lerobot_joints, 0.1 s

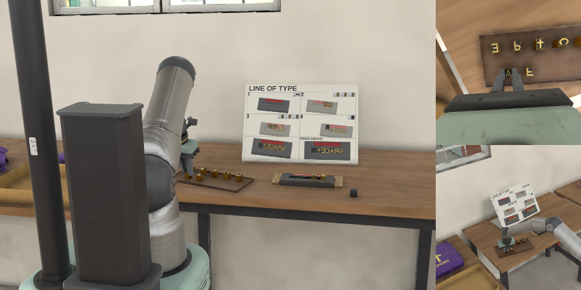R joints -6 60 17 66 -37 43 54, 753 145 33, 33 -10 -94, -29 -96 0, 15. Torso joints 519. Base. Camera -883 -385 608, 93 24 -27, 24 -97 -3
{"j1.pos": -5.6, "j2.pos": 59.6, "j3.pos": 17.3, "j4.pos": 66.2, "j5.pos": -37.4, "j6.pos": 43.1, "j7.pos": 54.0, "grip.pos": 14, "t1.pos": 519.3, "forward.pos": 0.0, "left.pos": 0.0, "turn_left.pos": 0.0}

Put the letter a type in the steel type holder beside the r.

{"j1.pos": -4.8, "j2.pos": 57.4, "j3.pos": 18.0, "j4.pos": 66.1, "j5.pos": -36.3, "j6.pos": 45.2, "j7.pos": 52.4, "grip.pos": 0, "t1.pos": 519.4, "forward.pos": 0.2, "left.pos": 0.0, "turn_left.pos": 0.0}
